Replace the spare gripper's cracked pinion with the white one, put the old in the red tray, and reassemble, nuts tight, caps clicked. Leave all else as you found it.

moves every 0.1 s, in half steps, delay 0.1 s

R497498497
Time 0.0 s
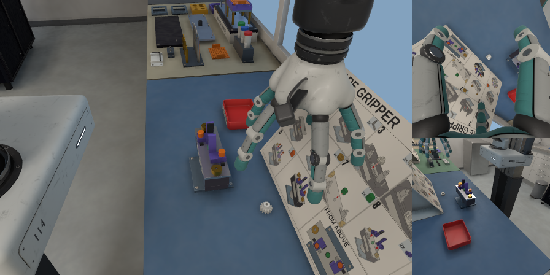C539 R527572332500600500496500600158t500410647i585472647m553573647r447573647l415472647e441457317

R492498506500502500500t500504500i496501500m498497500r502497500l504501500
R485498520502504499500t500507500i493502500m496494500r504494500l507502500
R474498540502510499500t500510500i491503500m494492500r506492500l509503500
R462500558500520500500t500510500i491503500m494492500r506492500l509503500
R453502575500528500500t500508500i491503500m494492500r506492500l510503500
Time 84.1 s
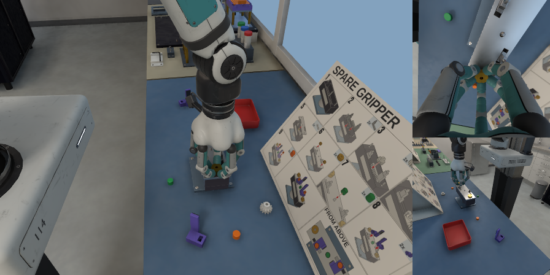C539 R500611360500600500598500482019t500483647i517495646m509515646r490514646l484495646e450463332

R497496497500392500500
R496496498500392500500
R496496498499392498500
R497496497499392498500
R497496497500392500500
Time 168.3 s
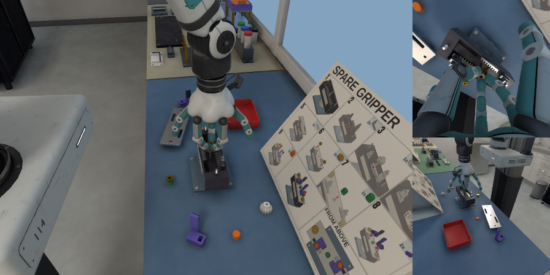C539 R497608379501600500491500400011t500487646i591471644m508512647r493510646l409470644e448465340

R502464509
R510468528500498500500
R520476549500494500500
R531488571500492500500
R535498585501492502500
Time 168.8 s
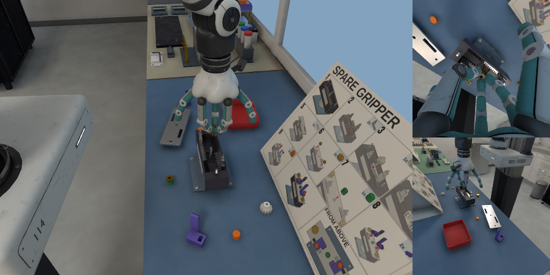C539 R501601390501600500495500400011t500487646i590471644m508512647r493510646l409470644e448465343

R537506591501490502500
R537512591500490500500
R537518591502490499500t500506497m495494496r502495498l501501501
R537522591502488499500
R537524589502488499500
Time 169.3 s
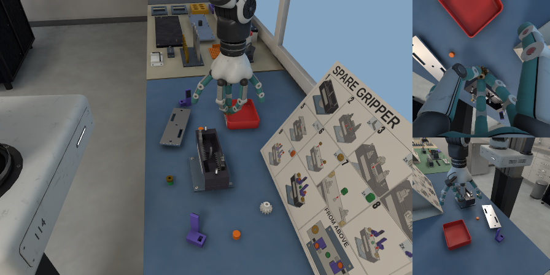C539 R512606415500600500505500400010t500487646i590471644m507511647r492510646l409471644e457479358

R536526587502490499500t500507496i499500501r504496497
R534528584502490499500t500506497m498496498r504497497
R531530578502492499500t500507496m497496497r504496497l501500500
R527530563502494499500m497495497
R520530549502496499500
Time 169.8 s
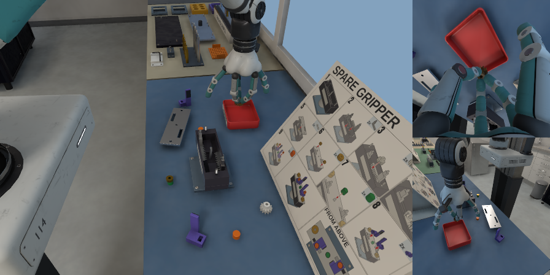C539 R521614437500600499513499401009t500487646i590471645m507511646r492510646l411471645e464497371

R510526528r504495496
R503522510t500506497r504496497
R498510501t500505498m498496498r503497498
R499502498l499500500
Rt500505497i501500500m498497498
